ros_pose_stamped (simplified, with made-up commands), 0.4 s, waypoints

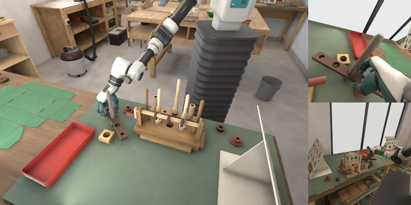R 482 -637 71, 16 10 -98, 54 -84 0, 30, tips 15 24 124, 24 69 125, 6 68 125, -10 40 66, -22 40 59. Base. Camera 1037 -431 607, -76 0 -65, -1 100 1
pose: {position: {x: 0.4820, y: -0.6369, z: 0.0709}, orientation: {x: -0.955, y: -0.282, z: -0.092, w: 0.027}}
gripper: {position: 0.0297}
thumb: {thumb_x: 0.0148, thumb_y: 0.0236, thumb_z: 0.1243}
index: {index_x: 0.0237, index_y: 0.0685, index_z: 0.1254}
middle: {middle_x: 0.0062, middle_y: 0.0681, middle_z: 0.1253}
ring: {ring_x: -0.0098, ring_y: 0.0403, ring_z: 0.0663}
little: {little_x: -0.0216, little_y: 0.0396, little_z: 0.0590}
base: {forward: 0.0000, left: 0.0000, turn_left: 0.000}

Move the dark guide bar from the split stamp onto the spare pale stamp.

pose: {position: {x: 0.4813, y: -0.6364, z: 0.0713}, orientation: {x: -0.955, y: -0.282, z: -0.092, w: 0.027}}
gripper: {position: 0.0122}
thumb: {thumb_x: 0.0169, thumb_y: 0.0440, thumb_z: 0.1193}
index: {index_x: 0.0222, index_y: 0.0600, index_z: 0.1234}
middle: {middle_x: 0.0062, middle_y: 0.0594, middle_z: 0.1224}
ring: {ring_x: -0.0098, ring_y: 0.0403, ring_z: 0.0618}
little: {little_x: -0.0205, little_y: 0.0396, little_z: 0.0556}
base: {forward: -0.0001, left: 0.0000, turn_left: 0.000}
